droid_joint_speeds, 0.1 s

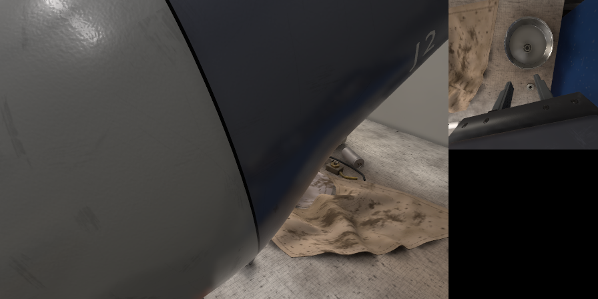R joints 34 63 55 0 57 150, 566 -345 154, 7 -5 -100, -8 -100 4, 46. Torso joints 570. Base. Camera 80 -126 461, 74 47 -49, 53 -85 0

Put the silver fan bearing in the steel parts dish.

[-0.01, -0.31, 0.34, 0.00, -0.04, 0.01, 0.58, 0.000, 0.000, 0.000, 0.00]
